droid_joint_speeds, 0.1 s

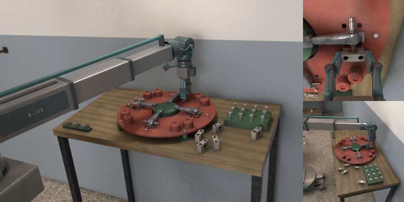R joints 19 91 229 203 0 -91 72, 894 -287 880, 0 0 -100, 100 -1 0, 49. Torso joints 597. Camera -374 -805 1468, 80 44 -41, 44 -89 -9

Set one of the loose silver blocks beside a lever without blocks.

[-0.03, 0.00, -0.005, -0.004, 0.00, 0.00, 0.03, 0.61, 0.000]
